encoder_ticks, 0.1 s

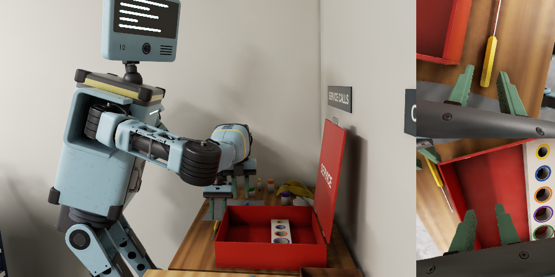R joints 89 32 -78 108 73 -95 -7, 444 -120 913, 1 0 -100, 98 -18 1, 28. L joints 48 17 -56 105 49 -87 -38, 358 -16 790, -8 -41 -91, -98 18 0, 34. Torso joints 461. Base. Camera 364 -1199 1285, -2 99 -16, 100 1 -6
3061,2416,1158,3274,2880,965,1968,28,2589,2239,1416,3246,2608,1060,1615,34,461,0,0,2048

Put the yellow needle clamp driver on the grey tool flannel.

3061,2416,1158,3274,2880,965,1968,28,2582,2230,1406,3225,2595,1079,1609,34,461,0,0,2048
